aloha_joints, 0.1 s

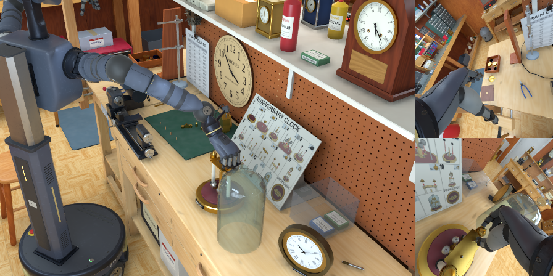R joints 53 127 -99 78 84 -37 69, 34 -851 177, 0 0 -100, -20 -98 0, 15, tips 15 25 124, 15 68 125, 6 43 71, -10 40 63, -21 40 57. L joints 110 42 -72 101 79 -98 56, 540 175 456, 0 0 -100, -100 0 0, 96, tips 15 12 123, 21 -106 124, 4 -106 125, -13 -107 122, -28 -104 102. Torso joints 713. Base. Camera -1114 -1381 1111, 74 40 -54, 48 -88 0
[1.914, 0.742, -1.259, 1.764, 1.372, -1.713, 0.974, 1.00, 0.015, 0.012, 0.123, 0.021, -0.106, 0.124, 0.004, -0.106, 0.125, -0.013, -0.107, 0.122, -0.028, -0.104, 0.102, 0.919, 2.216, -1.730, 1.355, 1.462, -0.640, 1.203, 0.16, 0.015, 0.025, 0.124, 0.015, 0.068, 0.125, 0.006, 0.043, 0.071, -0.010, 0.040, 0.063, -0.021, 0.040, 0.057, 0.713, 0.000, 0.000, 0.000]

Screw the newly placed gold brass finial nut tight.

[1.914, 0.740, -1.259, 1.764, 1.371, -1.713, 0.975, 1.00, 0.015, 0.012, 0.123, 0.021, -0.106, 0.124, 0.004, -0.106, 0.125, -0.013, -0.107, 0.122, -0.028, -0.104, 0.102, 1.081, 2.264, -1.783, 1.322, 1.624, -0.530, 0.689, 0.16, 0.014, 0.025, 0.125, 0.015, 0.068, 0.125, 0.006, 0.043, 0.073, -0.010, 0.040, 0.065, -0.021, 0.039, 0.059, 0.713, 0.000, 0.000, 0.000]
